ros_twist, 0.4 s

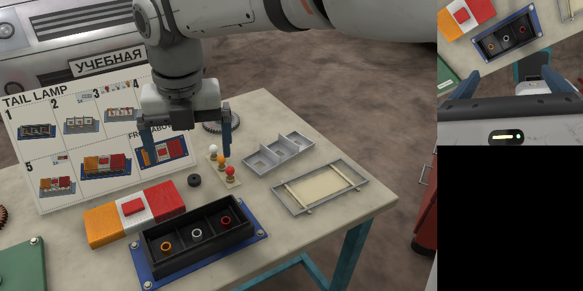R 411 228 288, 0 0 -100, 0 -100 0, 110. Camera -4 190 639, 77 -2 -64, -8 -100 -6

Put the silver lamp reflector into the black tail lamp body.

twist: {linear: {x: 0.031, y: -0.024, z: -0.018}, angular: {x: 0.00, y: 0.00, z: 0.09}}
gripper: {position: 0.095}
